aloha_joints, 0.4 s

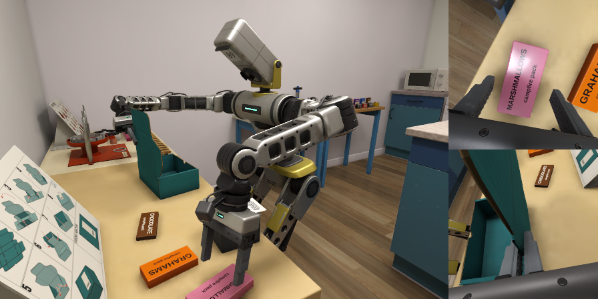R joints 88 49 -83 68 138 -81 -75, 525 -193 172, -6 79 -61, 100 6 -2, 5. L joints 107 55 -122 63 -77 66 -164, 561 463 70, 22 5 -97, 18 -98 -1, 81. Torso joints 305. Base. Camera 783 815 432, -53 -80 -29, -83 56 -2
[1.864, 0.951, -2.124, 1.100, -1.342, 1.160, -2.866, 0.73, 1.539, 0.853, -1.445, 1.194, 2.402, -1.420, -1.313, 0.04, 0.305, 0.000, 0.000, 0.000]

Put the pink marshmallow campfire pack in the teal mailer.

[1.798, 0.952, -2.119, 1.093, -1.345, 1.098, -2.883, 0.68, 1.537, 0.854, -1.447, 1.196, 2.399, -1.417, -1.313, 0.00, 0.305, 0.000, 0.000, 0.000]
